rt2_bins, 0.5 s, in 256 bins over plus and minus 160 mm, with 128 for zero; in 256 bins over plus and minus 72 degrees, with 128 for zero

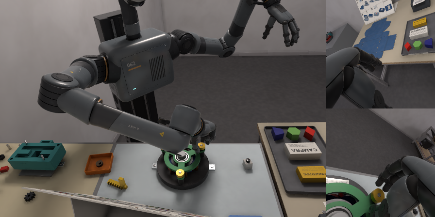R 488 -10 78, 2 0 -100, -35 94 0, 36, tips 17 20 123, 26 73 124, 6 72 124, -13 40 64. L 371 503 281, 0 0 -100, -100 0 0, 96, tips 17 13 122, 29 -106 123, 6 -107 125, -18 -107 121. Base. Camera 935 -371 663, -72 37 -58, 53 84 -12

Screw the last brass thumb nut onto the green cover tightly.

0 127 129 128 127 128 229 160 128 128 128 128 128 128 128 128 128 128 128 129 128 128 128 128 128 128 0 128 128 128 128 128 128 128 128 128 128 128 128 128 128 128
